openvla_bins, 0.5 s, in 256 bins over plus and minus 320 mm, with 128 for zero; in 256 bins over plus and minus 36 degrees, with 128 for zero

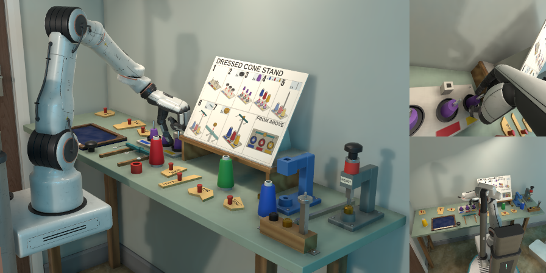R -96 6 2120, 12 96 25, 99 -10 -6, 20, tips 21 37 176, 22 96 178, 9 61 105, -14 58 92, -30 55 84. Base. Camera 1490, 0 -96 -30

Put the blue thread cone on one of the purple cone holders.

121 105 112 126 124 126 38 128 128 128 128 128 128 128 128 127 128 128 129 128 128 128 128 128 128
